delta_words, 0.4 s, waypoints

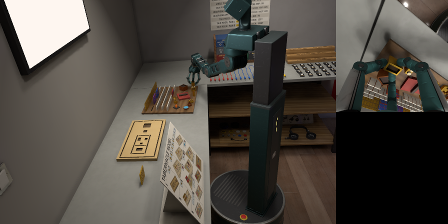R 102 925 2129, -17 99 1, -8 0 -100, 27, tips 0 -21 152, 19 11 152, -19 11 152. Base. Camera 992, -6 48 87, 99 11 0

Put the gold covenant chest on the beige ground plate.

R left 22 up 32 near 38 tipnear 1 ccw 5 tipright 1 close 15t500511495i484490491m515492493 B500500500
